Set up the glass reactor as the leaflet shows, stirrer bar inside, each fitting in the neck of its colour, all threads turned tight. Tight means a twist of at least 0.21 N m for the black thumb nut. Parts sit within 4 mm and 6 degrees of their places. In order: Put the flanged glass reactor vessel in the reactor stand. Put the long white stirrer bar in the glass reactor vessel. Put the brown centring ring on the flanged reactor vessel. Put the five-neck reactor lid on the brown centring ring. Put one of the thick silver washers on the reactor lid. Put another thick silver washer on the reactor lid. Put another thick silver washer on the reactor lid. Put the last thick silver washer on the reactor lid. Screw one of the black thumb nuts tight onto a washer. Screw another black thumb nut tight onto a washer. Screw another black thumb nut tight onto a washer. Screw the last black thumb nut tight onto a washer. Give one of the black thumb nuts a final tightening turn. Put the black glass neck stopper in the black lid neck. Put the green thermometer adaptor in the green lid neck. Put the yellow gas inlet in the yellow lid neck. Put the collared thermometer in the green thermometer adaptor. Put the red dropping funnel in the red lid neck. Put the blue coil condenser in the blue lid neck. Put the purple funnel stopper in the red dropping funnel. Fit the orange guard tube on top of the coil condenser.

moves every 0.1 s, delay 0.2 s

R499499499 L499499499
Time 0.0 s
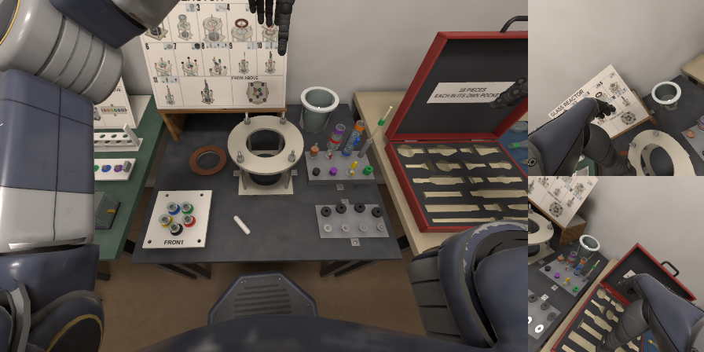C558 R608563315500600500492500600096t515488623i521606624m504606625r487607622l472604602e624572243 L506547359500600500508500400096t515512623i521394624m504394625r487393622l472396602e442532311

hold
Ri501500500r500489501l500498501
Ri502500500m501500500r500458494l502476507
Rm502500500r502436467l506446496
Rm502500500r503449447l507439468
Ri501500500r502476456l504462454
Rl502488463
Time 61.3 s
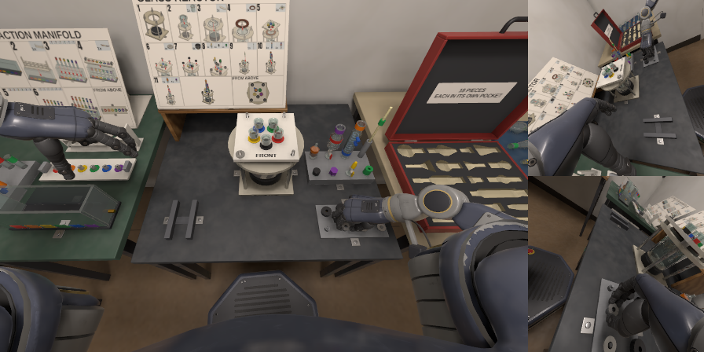C558 R559644299500600500406500533016t515532624i524561626m506564625r490540562l479539556e624564235 L419583311500600501414501449096t515511623i524395624m506395625r490460566l478461559e373578243

R481452515500491500500t501510497r500500497l500500498e504477529
R476450520500489500500e502480541
R472451523500488500500r500501498l500500498e499483549
R469454525500487500500e495485555
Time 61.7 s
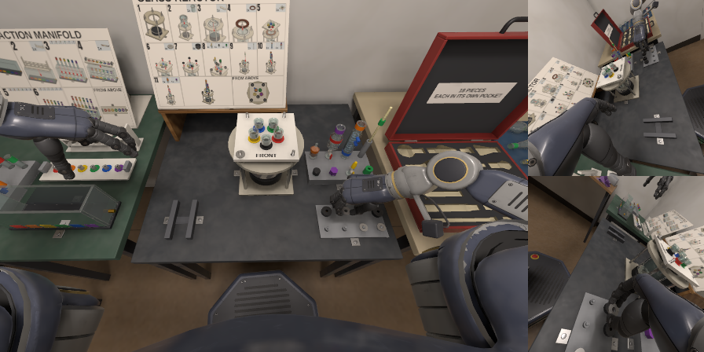C558 R552625305500600500402500522016t515531624i524561625m507563625r490540559l479540553e625555242 L419583311500600501414501449096t515511623i524395624m506395625r490460566l478461559e373578243

R467456527500487501500e490484557
R466458528500487501500m499495498r499501499l500501499e484483557
R466462529500488500500e480495558
R466467528500489500500e477506556
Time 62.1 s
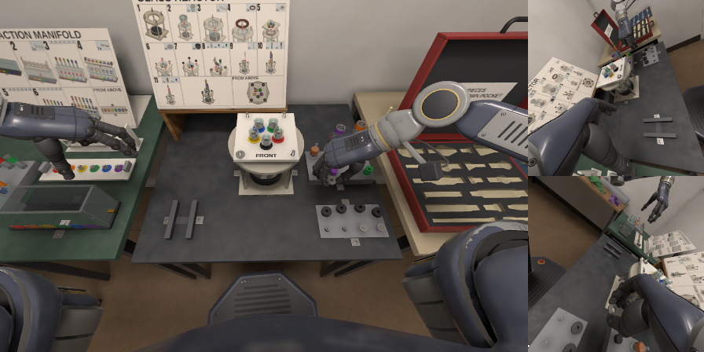C558 R537602318500600500400500500016t515531624i524561625m507563625r490541557l479540552e621545272 L419583311500600501414501449096t515511623i524395624m506395625r490460566l478461559e373578243

R469475525500491500500r500501499l500501499e475512550
R473484522500493500500e477511540
R479497517500495501500e481506528
R486508511501497500500
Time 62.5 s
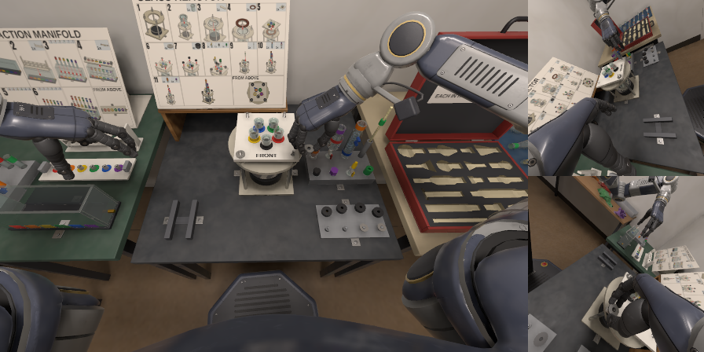C558 R523591330500600500401500485016t515531624i524561625m506563625r490542556l478542551e610548293 L419583311500600500414501449096t515511623i524395624m506395625r490460566l478461559e373578243

R493510506501498500500
R498508502
hold
R501502499
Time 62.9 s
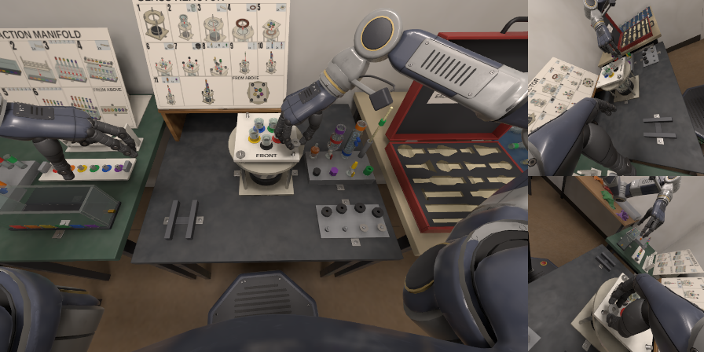C558 R518594334500600500402500481016t515531624i524561625m506563625r490542556l478542551e607550298 L419583310501600501414501449096t515511623i524395624m506395625r490460566l478461559e374578242

hold
hold
hold
R500501498
R500503498
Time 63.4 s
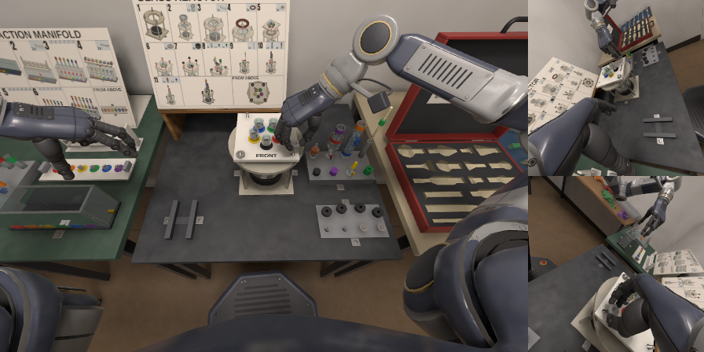C558 R518595334500600500402500482016t515531624i524561625m506563625r490542556l478542551e607551299 L419583311501600501414501449096t515511623i524395624m506395625r490460566l478461559e373578243

R501505498
R501505498
R501507498
R500510498
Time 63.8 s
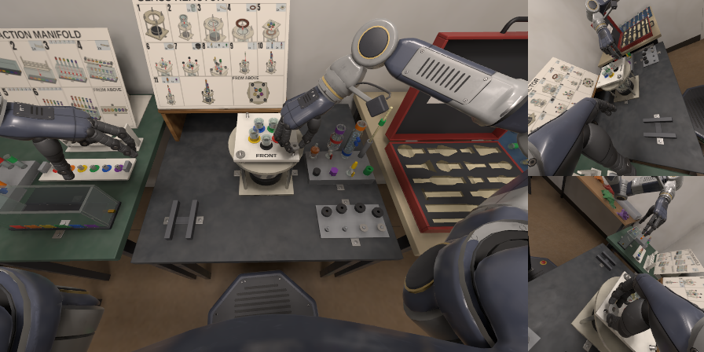C558 R518597333500600500402500482016t515531624i524561625m506563625r490542556l478542551e607552298 L419583311501600501414501449096t515511623i524395624m506395625r490460566l478461559e373578243

R500510499
R500509499
R501506499
hold
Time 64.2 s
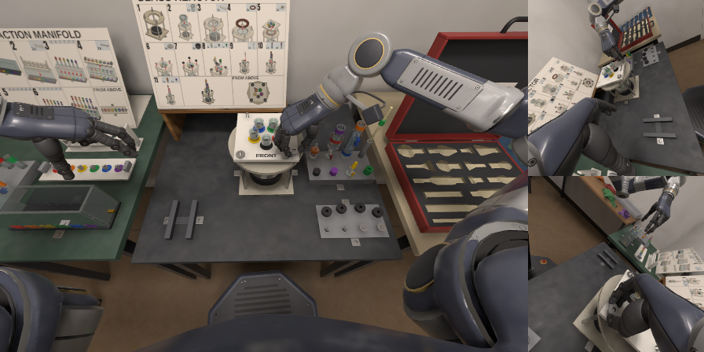C558 R518602333500600500402500482016t515531624i524561625m506563625r490542556l478542551e607555298 L419583311501600501414501449096t515511623i524395624m506395625r490460566l478461559e373578243

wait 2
R500499499t501505499i500497499m500498499
Rt500499500i500499500m500499500e500496500
Rt500498500i500502500m500502500
Rt500498500i500503500m500503500
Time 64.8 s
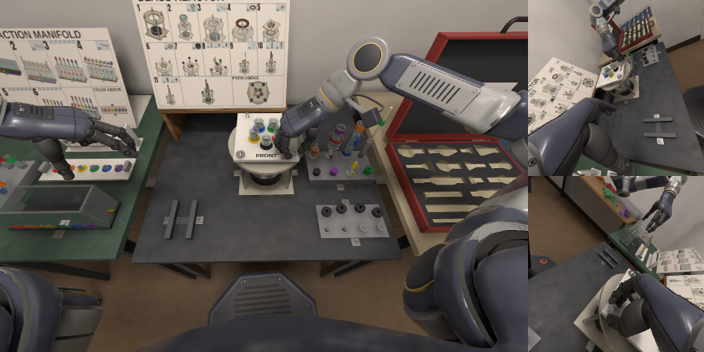C558 R518602333500600500402500482016t515531624i524561625m506563625r490542556l478542551e607555298 L419583311501600501414501449096t515511623i524395624m506395625r490460566l478461559e373578243

Rt500497500i500504500m500504500
Rt500495500i500507500m500505500r500499502l500499501
Rm500503500r500497503l501497503
Rr500498506l500499504
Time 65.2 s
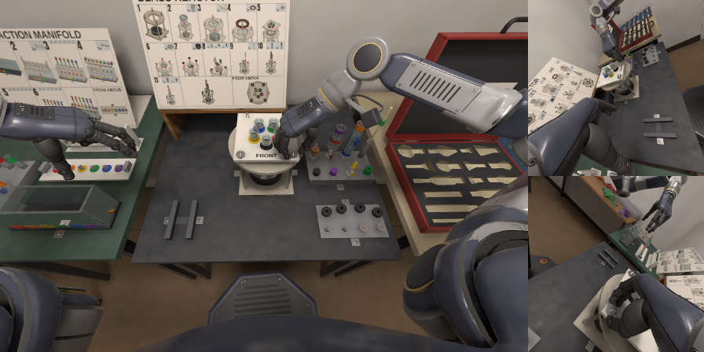C558 R518602333500600500402500482022t515528624i524564625m506566625r490542556l478542551e607554298 L419584311501600501414501449096t515511623i524395624m506395625r490460566l478461559e373578243

Rl500499503
Rm500501500r500500503l500499506
Rr500500502
Rr500500502
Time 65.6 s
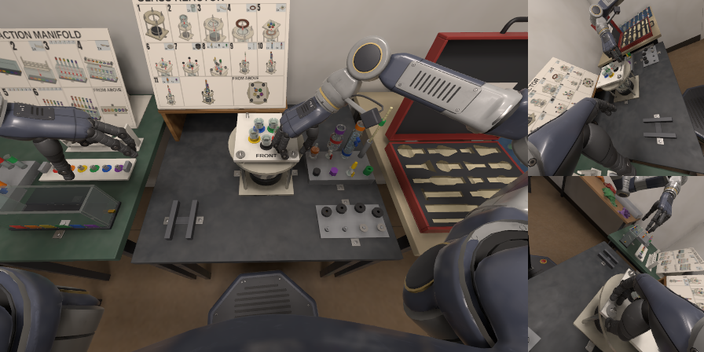C558 R518602333500600500402500482030t515524624i524569625m506569625r490540561l478540554e607554298 L419584311501600501414501449096t515511623i524395624m506395625r490460566l478461559e373578243

R501495499r500500502
R501487499r500500502
R504480497t501499500i500501500m500501500r500500502
R510478493
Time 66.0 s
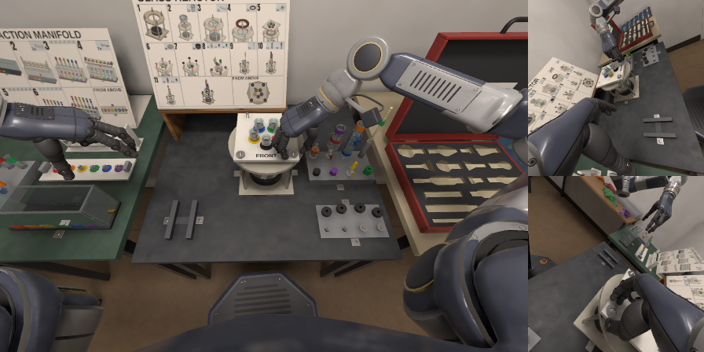C558 R518601333500600500402500482031t514524624i524569625m506570625r490540564l478539559e607553298 L419584311501600500414501449096t515511623i524395624m506395625r490460566l478461559e373578242

R521485486t500499500l501500500e514493481
R535498477e523500467
R545511471e528513456
R550522468e528521447
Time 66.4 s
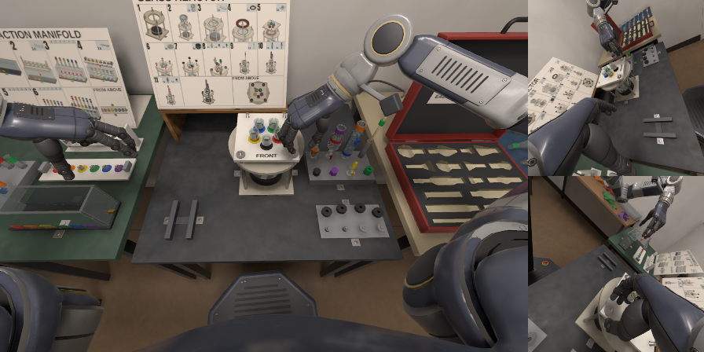C558 R523593330500600500402500482033t515523624i524570625m506571625r490540566l478539559e611550293 L419584310501600500414501449096t515511623i524395624m506395625r490460566l478461559e374578242

R550529468e523522444
R548534469e516523443
R545538470e509523445
R543541472e504521447
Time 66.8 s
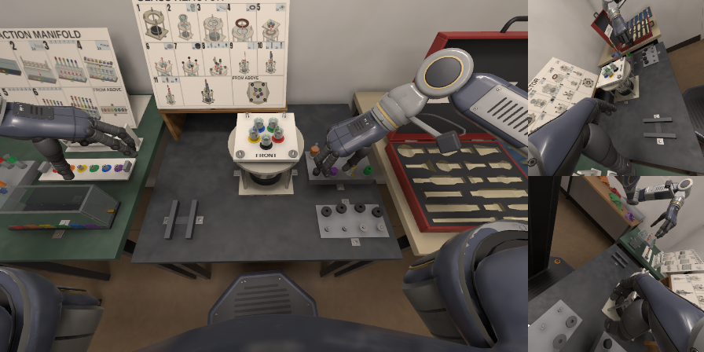C558 R547604315499600501402499482033t515523624i524570625m506571625r490540566l479539559e624561263 L419583311501600501414501449096t515511623i524395624m506395625r490460566l478461559e373578243

R539541475e499519455
R533541478e496518464
R524538484e495515476
R516532489e496511485
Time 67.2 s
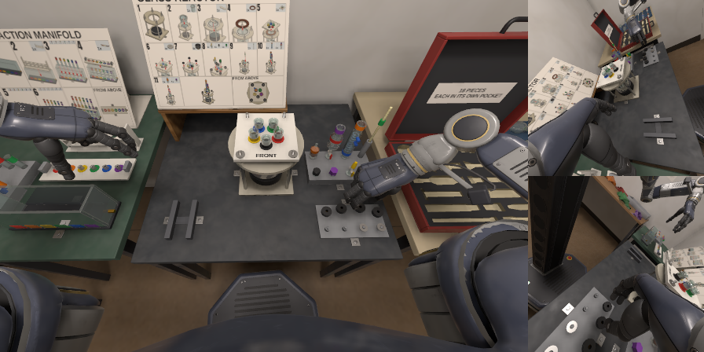C558 R563620305499600500402499482033t515523624i524570625m506571625r490540566l479539559e625568246 L419583311501600501414501449096t515511623i524395624m506395625r490460566l478461559e373578243

R510524493500499499500
R505515497
R501508499
R500503499
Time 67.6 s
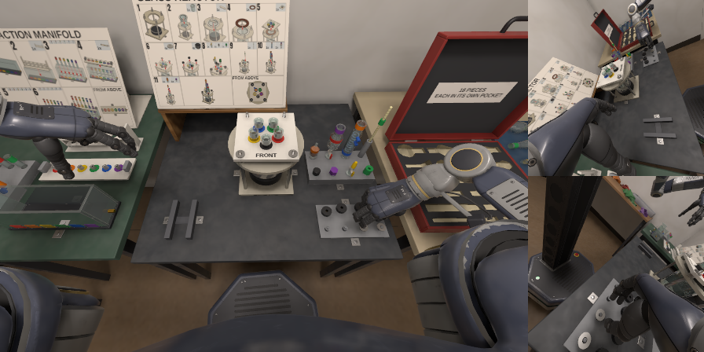C558 R572635299500600500402500481033t515523624i524570625m506571625r490540566l479539559e623574238 L419583311500600501414501449096t515511623i524395624m506395625r490460566l478461559e373578243

hold
R500500499
hold
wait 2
R500509499
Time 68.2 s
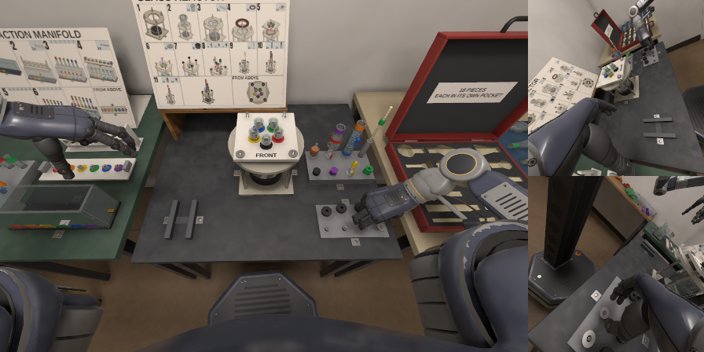C558 R572637299500600500402500481033t515523624i524570625m506571625r490540566l479539559e623575238 L419583311500600501414501449096t515511623i524395624m506395625r490460566l478461559e373578243

R500518499500501500500t500502500i500498500m500498500
R500520500t500505500m500499500
R500517500t500503500i500497500m500498500
R500510499t500505500i500495500m500496500
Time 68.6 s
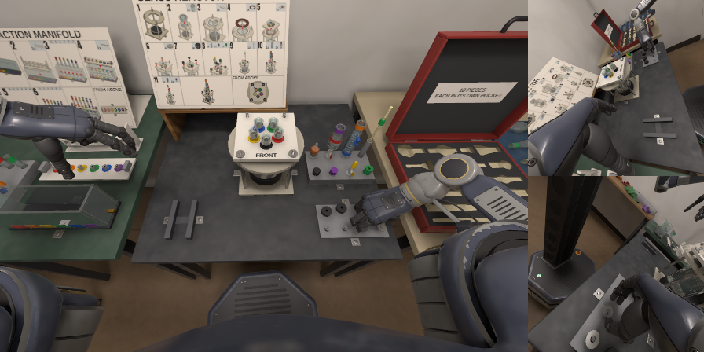C558 R572644299500600500402500482030t515525624i524569625m506570625r490540566l479539559e622579238 L419583311500600501414501449096t515511623i524395624m506395625r490460566l478461559e373578243

Rt500504500i500495500
Rt500504500i500495500m500496500
Rt500504500i500495500m500496500
Rt500499500i500499500m500496501
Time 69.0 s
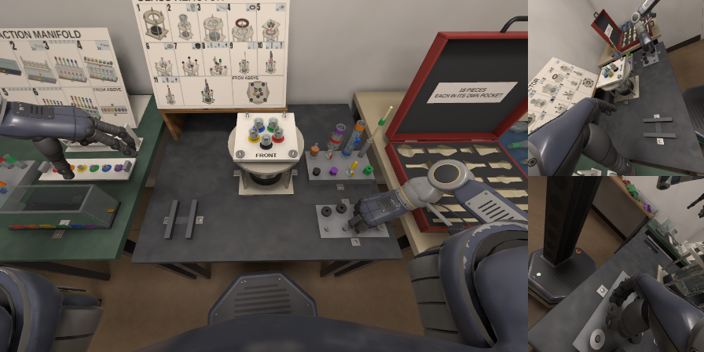C558 R572646299500600500402500482021t515529624i524564626m506566625r490540566l479539559e622580238 L419583311500600501414501449096t515511623i524395624m506395625r490460566l478461559e373578243

Rm500496501
Rm500495500
Rm500494500
Rm501497500
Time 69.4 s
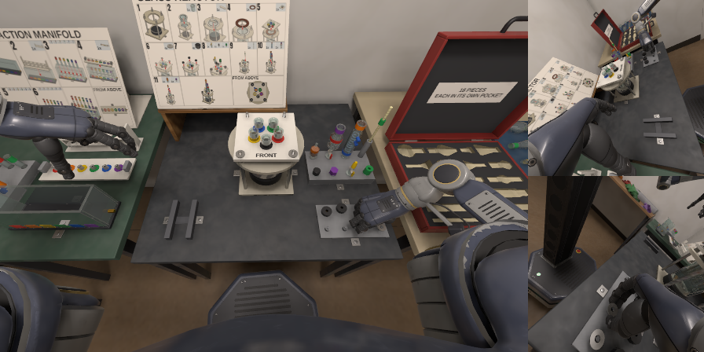C558 R572646299500600500402500482019t515528625i524563626m506561626r490540566l479539559e622580238 L419583311500600501414501449096t515511623i524395624m506395625r490460566l478461559e373578243

Rt500506499i499497499m500499499
Rt500507498m500499498r500500497l500501498
R500498499l500500497
R500491499t501507498i500496499m500497498r500500497e502493502
